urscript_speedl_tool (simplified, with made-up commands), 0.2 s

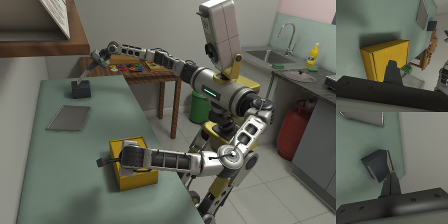R -447 551 1442, -73 69 -1, -66 -71 -25, 0. L -113 599 684, -23 67 71, 1 -72 69, 0. Base. Camera 742, 4 49 87, 100 -7 0

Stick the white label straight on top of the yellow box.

right: speedl(in_tool([0.246, -0.023, -0.086, 0.00, 0.00, 0.00]), a=5)
right: rq_move(255)
left: speedl(in_tool([0.000, 0.000, 0.000, 0.00, 0.00, 0.00]), a=5)
left: rq_move(254)
set_base([0.000, 0.000, 0.00])
